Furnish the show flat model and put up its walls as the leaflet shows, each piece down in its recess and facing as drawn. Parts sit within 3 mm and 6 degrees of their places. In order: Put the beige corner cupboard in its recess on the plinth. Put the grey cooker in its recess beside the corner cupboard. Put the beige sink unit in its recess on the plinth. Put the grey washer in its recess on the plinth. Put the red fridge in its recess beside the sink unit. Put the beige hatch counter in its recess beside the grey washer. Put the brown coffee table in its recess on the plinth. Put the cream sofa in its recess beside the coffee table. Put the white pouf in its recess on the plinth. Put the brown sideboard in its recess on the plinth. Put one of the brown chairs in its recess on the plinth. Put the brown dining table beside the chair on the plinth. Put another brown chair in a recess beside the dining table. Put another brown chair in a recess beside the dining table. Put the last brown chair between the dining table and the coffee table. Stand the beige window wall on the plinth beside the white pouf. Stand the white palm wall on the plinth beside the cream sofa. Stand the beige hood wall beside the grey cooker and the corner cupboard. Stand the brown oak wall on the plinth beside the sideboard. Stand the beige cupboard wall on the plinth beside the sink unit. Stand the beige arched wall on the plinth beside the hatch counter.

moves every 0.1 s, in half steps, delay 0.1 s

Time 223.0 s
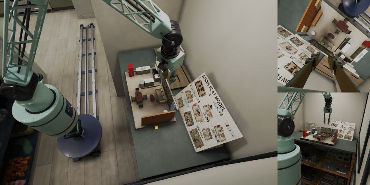C557 R545673394516598511432503573040e434524373

R537510613515464489500
R537510613515462489500
R538508611517462490500
R537510613517464490500
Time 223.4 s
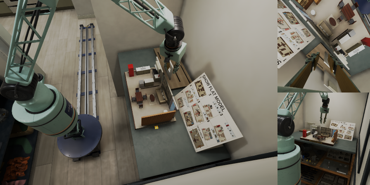C557 R552675417517596523415502553040e440530380

R538510611519464491500
R537510613519464491500
R538508611520464493500
R536508612520464493500
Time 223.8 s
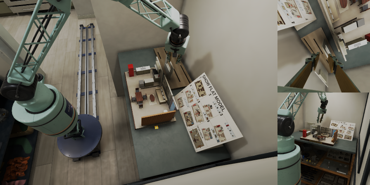C557 R559676440513593536405502531040e448539387

R537510613519464495500
R537510613519464495500
R537510613520464498500
R537512613522464498500
